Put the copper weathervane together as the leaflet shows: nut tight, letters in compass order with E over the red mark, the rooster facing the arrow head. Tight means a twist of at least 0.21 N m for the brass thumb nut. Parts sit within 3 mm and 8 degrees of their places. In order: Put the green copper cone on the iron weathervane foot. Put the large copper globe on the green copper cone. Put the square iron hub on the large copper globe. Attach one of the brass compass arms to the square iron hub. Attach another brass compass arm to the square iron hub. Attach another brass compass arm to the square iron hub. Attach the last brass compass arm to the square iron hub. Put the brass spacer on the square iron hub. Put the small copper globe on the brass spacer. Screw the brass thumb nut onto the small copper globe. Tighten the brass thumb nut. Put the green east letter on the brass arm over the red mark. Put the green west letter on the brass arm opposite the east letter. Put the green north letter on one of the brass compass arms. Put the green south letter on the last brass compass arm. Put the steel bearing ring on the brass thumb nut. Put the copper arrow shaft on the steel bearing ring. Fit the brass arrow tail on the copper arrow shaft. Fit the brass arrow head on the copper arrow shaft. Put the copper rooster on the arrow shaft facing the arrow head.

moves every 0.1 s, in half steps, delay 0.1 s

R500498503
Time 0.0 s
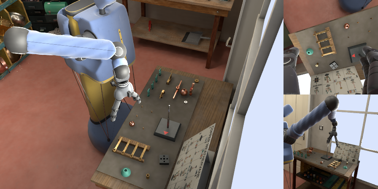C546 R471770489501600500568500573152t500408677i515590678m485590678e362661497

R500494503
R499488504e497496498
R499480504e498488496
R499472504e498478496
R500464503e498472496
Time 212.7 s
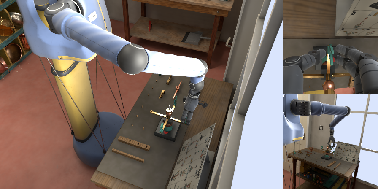C546 R559805498492599492457490410023t500476676i515522677m485522678e485662461

Rm500501500
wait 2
R498472503
R498444503t500499500i500501500m500501501
R498418506
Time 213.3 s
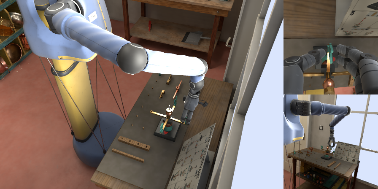C546 R559802498492599492457490410025t500475677i515523678m485523678e484661461

R491408516500502500500m500501500
R481422545502510501500
R469450576500520503500e506480509
R461488594501524506500e518502515
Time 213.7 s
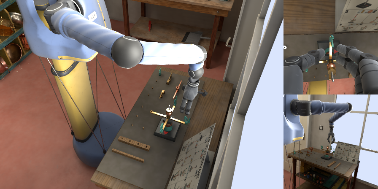C546 R556786504492599494453491412027t500474677i515524678m485524678e480651459

R459512601502526504500e525522517
R458526602502526504500
R456526601503526502500
R453526602503526502500
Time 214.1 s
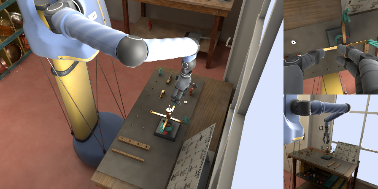C546 R547789525489599496437490423027t500474677i515524678m485524678e485653462

R454524600503528502500
R458524602503528502500
R458526602504526501500e525538520
R459526603504526501500e527538524
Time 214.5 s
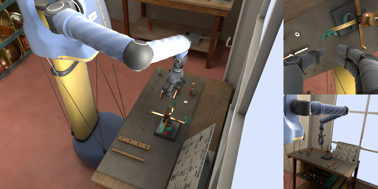C546 R537794546487599500423491437027t500474677i515524678m485524678e490662466

R463526601504528501500e528544527
R466528604506528502500e528548527
R469528603506530502500e528550530
R475530605504530501500
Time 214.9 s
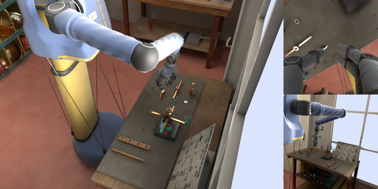C546 R529801568487599506412492454027t500474677i515524678m485524678e497670473

R480530605504532501500
R483532608507532500500
R486530607507532500500
R491532604506534499500
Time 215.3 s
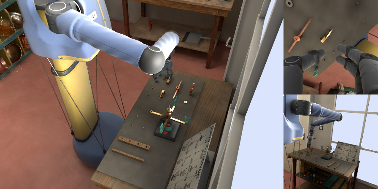C546 R525808590489599513403492476027t500474677i515524678m485524678e504682483

R497534605506534499500e526560550
R501536606507534497500e525558554
R504534606507536497500e523558555
R506534607507536497500
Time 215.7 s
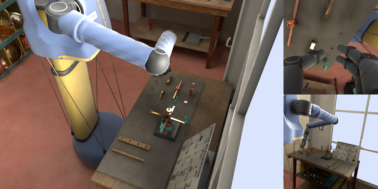C546 R524816612493598519400493501027t500474677i515524678m485524678e510694495

R507534605507536497500
R507534598507534497500
R507530588505530496500
R505522572505524496500
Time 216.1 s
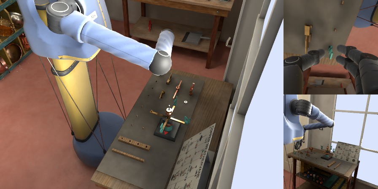C546 R525823634499597524404492526027t500474677i515524678m485524678e514707509

R505516552504516498500
R500508527501508498500
hold
hold
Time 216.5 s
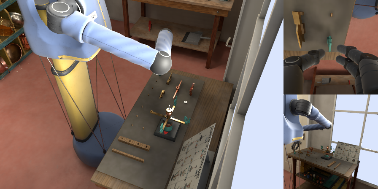C546 R526826643502597526407493536027t500474677i515524678m485524678e515714517

hold
hold
hold
R500514503501502498500e497506498
R499530504
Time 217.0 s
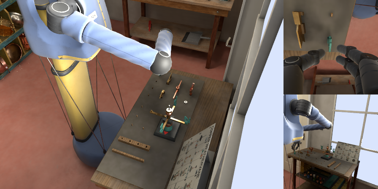C546 R526826643503597526407493536027t500474677i515524678m485524678e515714517

R498536503
R498532503501500498500
R499528502
R499524502
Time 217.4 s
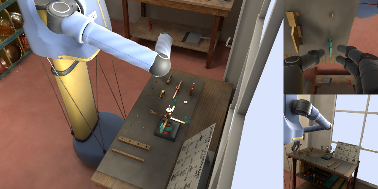C546 R526833644504596527407493536027t500474677i515524678m485524678e514719518

R499514502
hold
hold
R498498503t500505500i500495500m500496500
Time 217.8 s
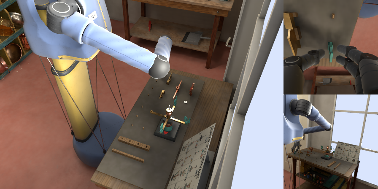C546 R526837643504596527407494536027t500474677i515524678m485524678e513721518

Ri500494500m500495500
Rt500505500
Rt500505500i500494500m500495500
Rt500505500i500494500m500495500
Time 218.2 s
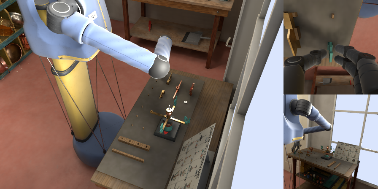C546 R526837643504596527407494536017t500479677i515519678m485520678e513721518

Rt500505500i500494500m500495500
Rt500505500i500494499m500495500
Rt500505500i500494499m500495500
Rt500505500i500494500m500495500
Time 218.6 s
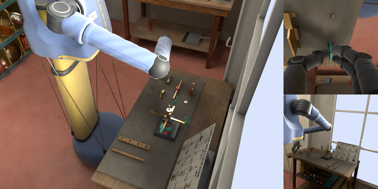C546 R526837643504596527407494536005t500485677i515512678m485514678e513721518

Rt500501500i500498500m500495500
Rt500502499m500499499
R499500502t500510495i500493496m500494497
Rt500519490i500486493m500488494
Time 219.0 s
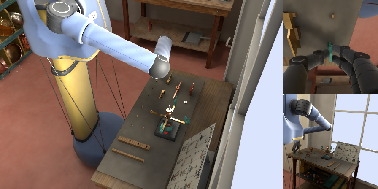C546 R526837643504596527407494536002t500486677i515510679m485512678e513721518

Rt500524487i500482491m500483492
Rt500523488m500483492
Rt500522489
hold
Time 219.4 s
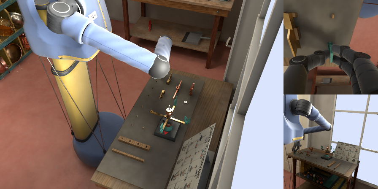C546 R526837643504596527407494536000t500489676i515509678m485511677e513721518

hold
R499476502
R498452499500498500500
R495440479500492500500
R488440455500484500500
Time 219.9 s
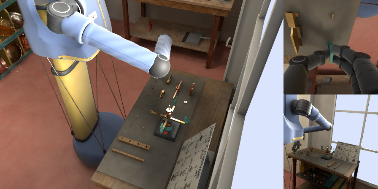C546 R526832643504596527407494536000t500489676i515509678m485511677e514718517

R484450425498474499500e486442429
R478460406498464499500e477440418
R478466396498460499500e469442412
R476468395497460500500
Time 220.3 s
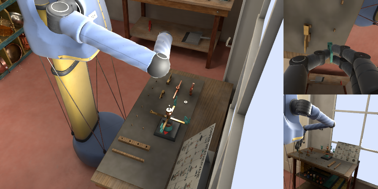C546 R523822628501596527402495519000t500489676i515509678m485511677e511707503

R476466395497462500500
R475466397497462500500
R476466395499460502500
R476466395499460502500e455442432
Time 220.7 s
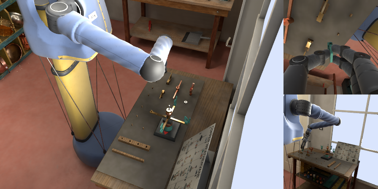C546 R518815605494597525401497491000t500489676i515509678m485511677e504696485

R476466395497460500500
R478466396497460500500i500482491
R476466395496462502500
R476466395496462502500e454444448
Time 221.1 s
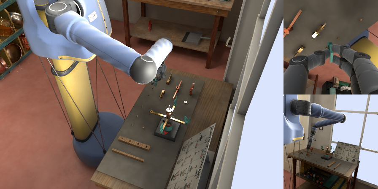C546 R514808582488597521408497462000t500489676i515509678m485511677e493684470

R476466395496460502500e452440449
R476466395496460502500
R476464398496462502500
R476466395495460504500
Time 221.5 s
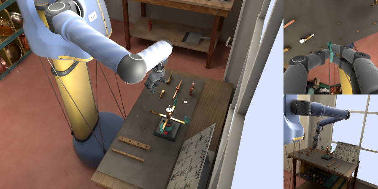C546 R509801559483597515422496438000t500489676i515509678m485511677e483672458

R476466398495460504500e450452463
R476468398496462502500e450452470
R478476406496464502500
R480490420495470504500
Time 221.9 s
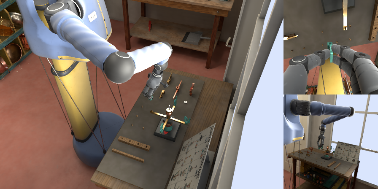C546 R505794537478597507443493418000t500489676i515509678m485511677e471662450

R487516452498482503500
R497534483
R500526500497498500500
hold
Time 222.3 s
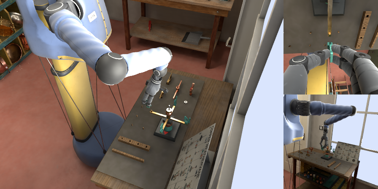C546 R502797525476597503455492411000t500489676i515509678m485511677e467662446

hold
hold
hold
R507502497
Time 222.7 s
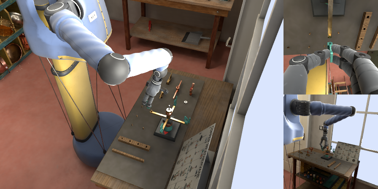C546 R502798525476597502455491411000t500489676i515509678m485511677e468662447

R516506494
R520506492
R517506493498500499500
R510506497
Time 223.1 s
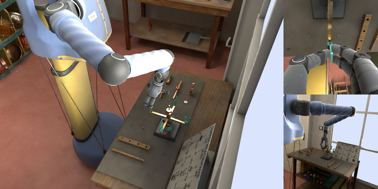C546 R505799524476597502455491411000t500489676i515509678m485511677e468663448

R502506501
R500504503
R499504502
R499506502
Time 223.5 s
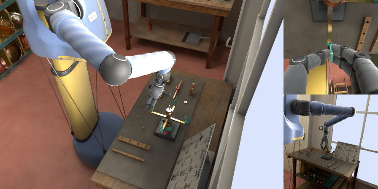C546 R507801523477597502455491411000t500489676i515509678m485511677e469664448

R498508503t500521490i500481491e503500502
Re503498502
hold
hold
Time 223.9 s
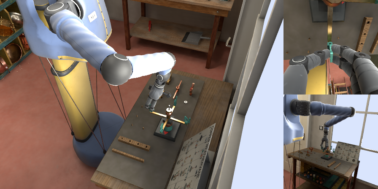C546 R507803523476597501455491411000t500489676i515509678m485511677e470664449

hold
R500502503
R500508503
R499510502
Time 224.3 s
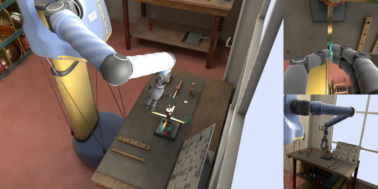C546 R507803523477597502455491411000t500489676i515509678m485511677e470664449

R499508502
hold
hold
Rt500516492i500487494m500487494
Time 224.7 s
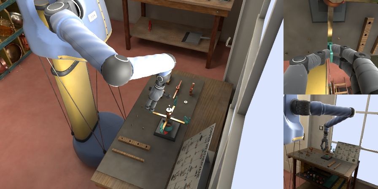C546 R507805523477597502455491411000t500489676i515509678m485511677e470666449

R500500503t500506499i500494498m500496499
Rt500477508i500520507m500519505
Rt500445509i500560507m500552508
Rt500425500i500573501m500573501
Rt500445496i500561495m500559497
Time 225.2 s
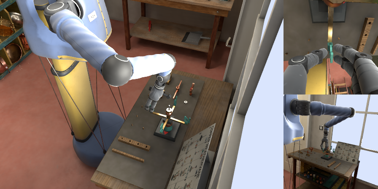C546 R507805523477597502455491411036t500469684i515528684m485528683e471666449

Rt500468492m500534493
Ri500515495m500515495
Rt500492496
R498494503t500500498i500499498m500499498
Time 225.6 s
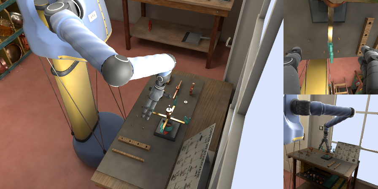C546 R507805523477597502455491411152t500412679i515588680m485587680e471666449

R499474502t500509498i500489499m500489499
R500450503500502500500t500512500
R509430511498506499500t500512500i500489500m500489500
R521428522498510499500t500508500i500489500m500488500
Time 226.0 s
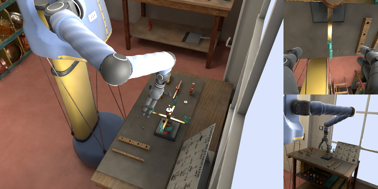C546 R507800523477597502455491411139t500418677i515580678m485579678e469663448

R547456541498520496500t500507500i500488500m500488500
R567490554497528493500t500505500i500489500m500488500e543504530
R578510562497534490500t500506500i500488500m500488500e551514536
R582512565497536490500t500506500i500488500m500488500
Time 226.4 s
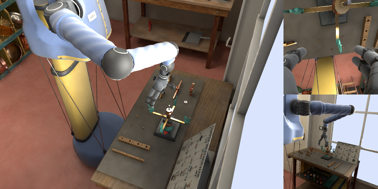C546 R516791530481598503443491419116t500428677i515567678m485566678e474659452

R577512564495534489500t500508500i500488500m500488500
R576510566495534489500t500508500i500488500m500488500
R576512566494536491500t500509499i500488497m500488495
R577514564496536492500t500509500i500488493m500488491
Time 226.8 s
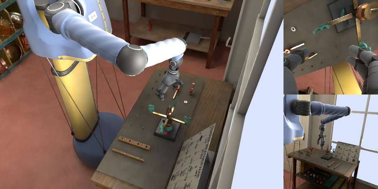C546 R534794544488599505423494436094t500436677i515553678m485552678e486663462

R580520563493534493500t500510500i500488487m500487484e561524562
R577528564493534493500t500510500i500488485m500488486e562526568
R574540564495532494500t500510497i500489489m500489491
R570552557493530495500t500512490i500490494m500490497
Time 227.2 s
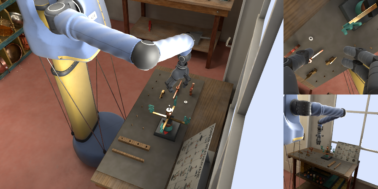C546 R550799558493600503409495459066t500447677i515537666m485535663e499668476

R559572549493528495500t500512485i500492498m500496499
R549582542493522495500t500512485m500496500
R537592531495516497500t500510491
R526596523498512496500t500508496
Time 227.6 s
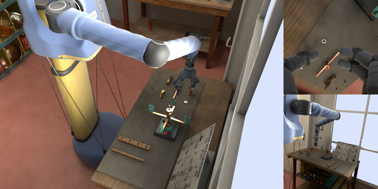C546 R564813569495600500403495478042t500463663i515527660m485527660e509680491

R512596514498508496500t500506499m500499500
R504588508500504497500t500496503i500499499m500499499e509558529
R500570503500502497500t500501500i500495498m500495498e507542522
R499548502t500503499i500500501m500500499e499536509
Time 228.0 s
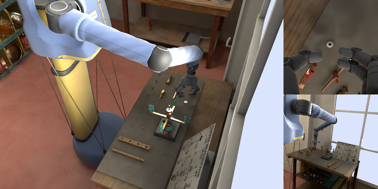C546 R568834572495600499401495485033t500470659i515526660m485526660e513694500

R499524502i500501501m500501501
R497508500
Rm500501501
hold
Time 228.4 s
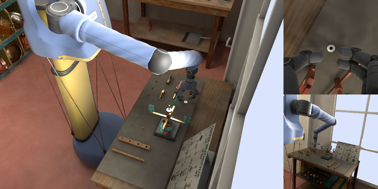C546 R568841572496600499401496485030t500472658i515525660m485525660e513698501

hold
hold
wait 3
R499516502
R499534502
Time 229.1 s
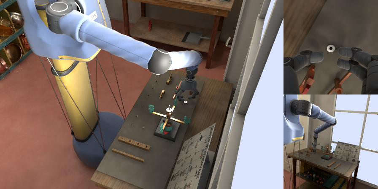C546 R568841572496600499401496485030t500473658i515525660m485525660e513698501

R496538502
R498530503
R498516503501500498500
hold
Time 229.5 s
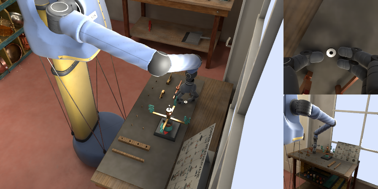C546 R568848572496600499401496485030t500473658i515525660m485525660e512703503

hold
Rt500499502
Rt500504502i500495500m500495500
Rt500504501
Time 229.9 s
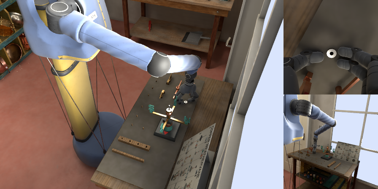C546 R568848572497600500401497485029t500473658i515525660m485525660e512704502

Rt500504501i500496500m500496500
Rt500501499i500499499m500499499
Rt500503499i500498499m500498499
Rt500505498i500497498m500497498
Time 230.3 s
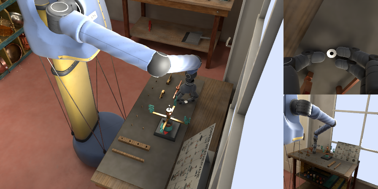C546 R568848572497600500401497485023t500476658i515521660m485521660e512704502

Rt500503499i500498499m500498499
Rt500504499i500497499m500497499
hold
hold
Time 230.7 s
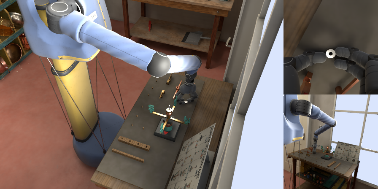C546 R568849572497600500401497485016t500479656i515519659m485518659e512704502

Rt500503500i500498500m500498500
hold
Ri500497500
Rt500503500m500498500
Ri500496499
Rt500504499
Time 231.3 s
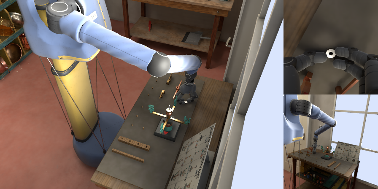C546 R568849572497600500401497485013t500481657i515518659m485515658e512704502

Ri500496499m500499500
Rm500499500
Ri500495499
hold
Rt500504499m500499500
R498494503
R498476503
R499450502
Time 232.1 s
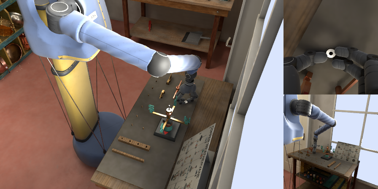C546 R568848572497600499401497485012t500481657i515517660m485513658e512704502

R500426500t500505498i500494497m500499500
R498410496
R491400491499498502500e497436476
R487396484e492428470
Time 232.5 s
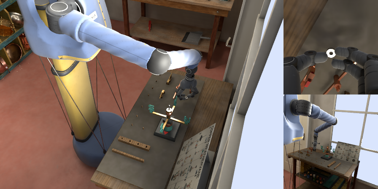C546 R568835571497600500401497485011t500482658i515518660m485513658e512695498

R483396476499498502500
R477400467500496503500
R471406458500494503500
R465414449499494502500
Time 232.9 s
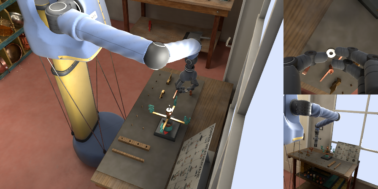C546 R564813566497600499401497483011t500482658i515518660m485512658e508680489

R458420441499494502500
R454428436500492503500e449444437
R452436429500490503500
R450444426499490502500
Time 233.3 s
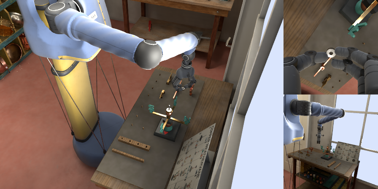C546 R556796553497600499402497478011t500482658i515518660m485512658e498667475

R446452423499492502500
R446452420499492502500
R446454420500490503500
R446454420500490503500e419470438
